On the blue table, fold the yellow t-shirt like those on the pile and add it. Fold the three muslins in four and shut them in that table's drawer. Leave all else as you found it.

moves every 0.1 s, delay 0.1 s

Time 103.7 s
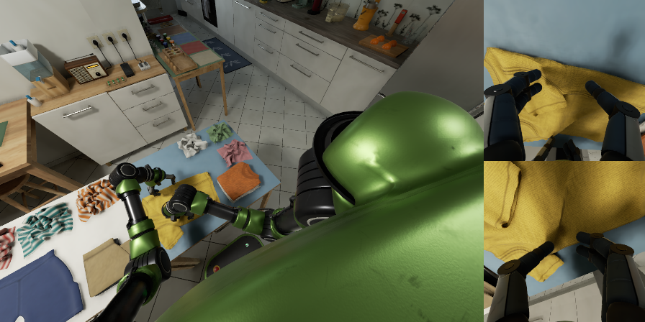C558 R433695294500600500599500515033t500475644i512526645m488525646e532660275 L404694329500600500579500561071t500544646i512456647m488456647e431652243

R513496505500506500500 L502494485500484500500t500498500
R516498506500507500500t500500499i500499500m500499500 L504495478500483500500t500496500i500504500m500504500
R520498507500507500500t500501500i500499500 L507496471500482500500t500496500i500503500m500503500
R522498508500508500500i500501500 L509496465500482500500t500489499i500508499m500508499
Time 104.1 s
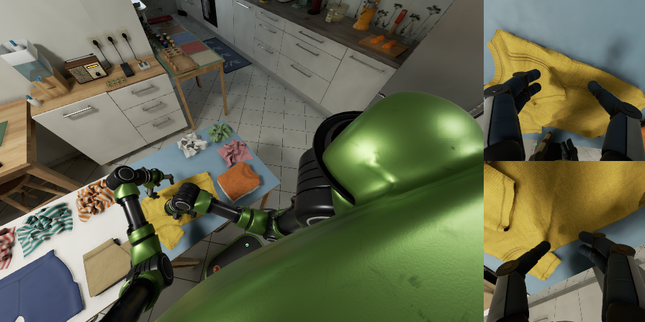C558 R437693295500600500600500508043t500470646i512530646m488529647e535660274 L404692325500600500568500573071t500544645i512457647m488457647e433654238

R525499509500508500500t500504500i500498500m500497500 L510497460500482500500t500498500i500501500m500501500
R526499510500508500500t500501500m500498500 L511497456500482500500t500491499i500508499m500508499
R527499511501507500500t500503499i500497500m500497499 L512497453500482500500t500499500i500503500m500503500
R527499511501507500500t500501500i500501500m500499500 L514497450500482500500t500494500i500504500m500504500
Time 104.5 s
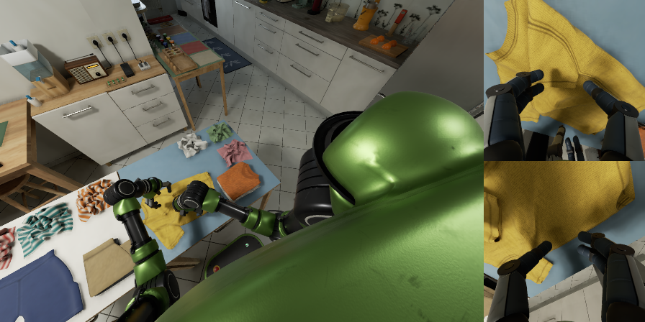C558 R444693298500600500600500499038t500472646i512528646m488527647e541660272 L407691313500600501552499586059t500538645i512462646m488462646e439658225

R527499511500507500500i500499500 L515497448499481500500t500500501i500502501m500502501
R527499510500507500500i500501500m500501500 L515498448499481500500t500495500i500504500m500504500
R525499510500507499500t500503500i500497500m500498500 L514498449499482500500t500499500i500503500m500503500
R523499509501508499500t500501500 L514498450500482500500t500494499i500504499m500504499
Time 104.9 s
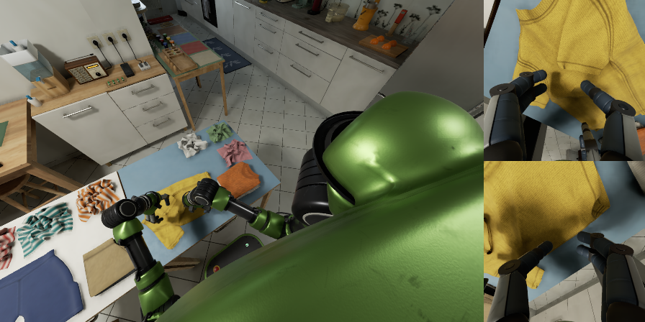C558 R453693302499600500600501491037t500473645i512527646m488526646e548659269 L411690296500600500532499595051t500534645i512466647m488466647e449660209

R521499508500508499500t500503499m500497500 L514499452500482500500t500487497i500510498m500510498
R518499506500508500500t500501500i500498500m500499500 L514499455500482500500t500496500i500505500m500505500
R514500504500507500500t500500501 L513499460499482500500t500501501i500500501m500500501
R510500503501507500500t500499500 L512499465499482500500t500497500i500502500m500502500
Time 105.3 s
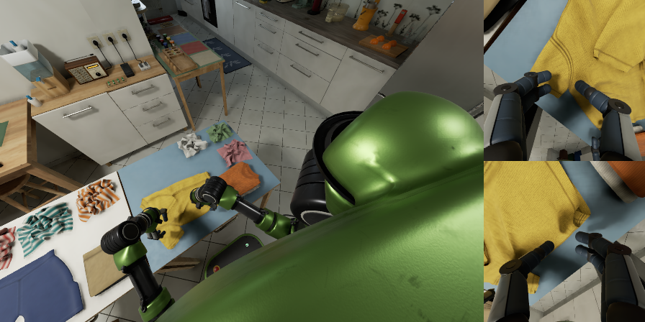C558 R460693305500600500598500483032t500476645i512525646m488524646e553659266 L415690280501600501512499599033t500524644i512474645m488474645e459658193

R507501502501505500500t500499500 L510499472499482500500t500499501i500502501m500502501
R505504500 L508500478500483500500t500495499i500505499m500505499
R503507500 L507503484500486500500t500487496i500511498m500511498
R502510500500501500500 L506507488500490501500t500499500i500501500m500501500
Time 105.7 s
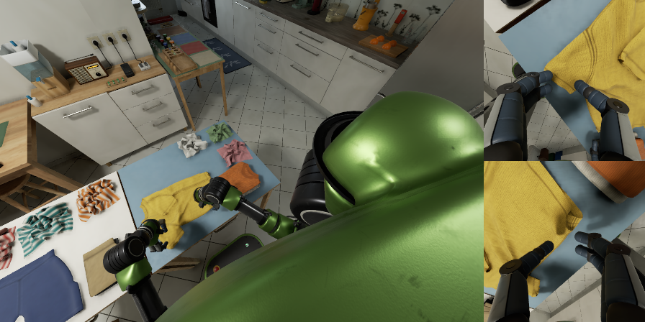C558 R462693306500600500597500477032t500475645i512524646m488524646e555658265 L418690271501600500494500600033t500524645i512474646m488474646e466654183

R501512500 L506513491500493500500t500504502i500499501m500499501
R501513499 L505518493500494500500
R501514499 L505522494500495500500t500504501
R501514499 L504523495500495500500
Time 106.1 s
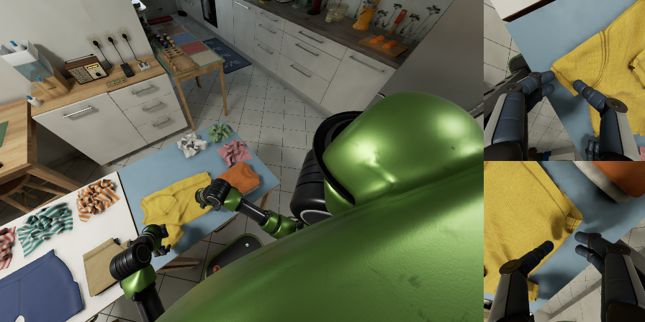C558 R463697306500600500597500476032t500475645i512524646m488524646e556658265 L420693267500600500481500598028t500523645i512477646m488477646e468652177

R502512499500501500500 L504521496500495500500
R501509500 L503517497500495500500
R501506500 L502511498
hold
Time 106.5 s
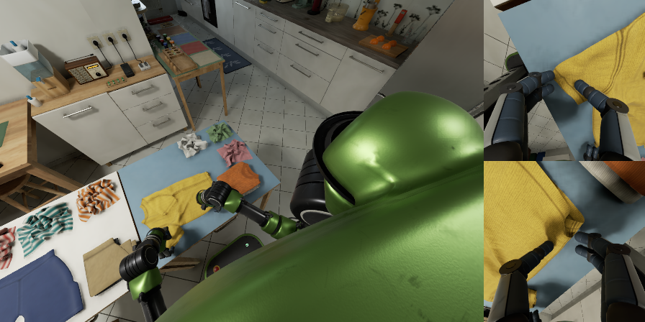C558 R463701306500600500597500475032t500475645i512524646m488524646e557658264 L422700266501600500475500597030t500524645i512477646m488477646e469650174

L500502499500499500500
hold
hold
hold
hold
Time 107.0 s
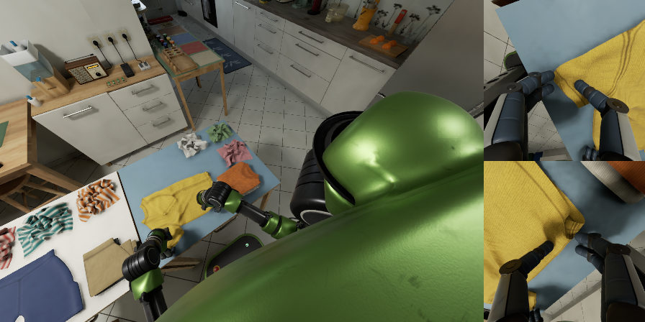C558 R463702306500600500597500475032t500475645i512524646m488524646e557658264 L422702265501600500474500596030t500524645i512477646m488477646e469650174

hold
R500500500 L501499500
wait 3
R500502500 L500502500
R500504500 L500504500
R500506500 L500506500
R500506500 L500506500t500498500i500502500m500502500
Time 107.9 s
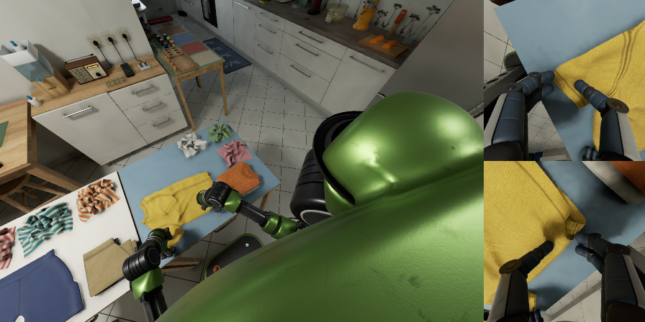C558 R463703306500600500597500475032t500475645i512524646m488524646e557658264 L422702266501600500474500596030t500524645i512477646m488477646e469650174

R499504500t500506498i500496499m500495499 L500504502t500494498i500505499m500505499
R497502500t500514496i500490498m500490498 L499502504t500486495i500511497m500511497
R496502501t500521492i500484495m500484495 L499502504t500479491i500517494m500517494
R496502501t500521491i500483494m500483494 L499501504t500479491i500517494m500517494
